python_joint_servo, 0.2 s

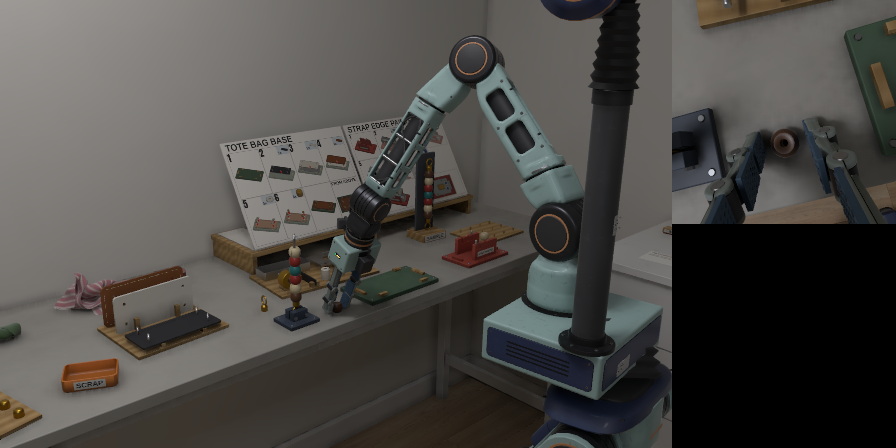R joints 9 33 29 123 -81 24 -84, 523 100 27, 39 -5 -92, -13 -99 0, 40. Torso joints 330. Base. Camera -505 1171 677, 66 -69 -30, -72 -69 -1
arm.servo_j([0.149, 0.581, 0.509, 2.146, -1.418, 0.413, -1.460])
arm.gripper.move(0.040)
torso.move(0.330)
base.move(0.000, 0.000, 0.000)

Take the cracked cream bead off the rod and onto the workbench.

arm.servo_j([0.184, 0.544, 0.550, 2.146, -1.323, 0.429, -1.554])
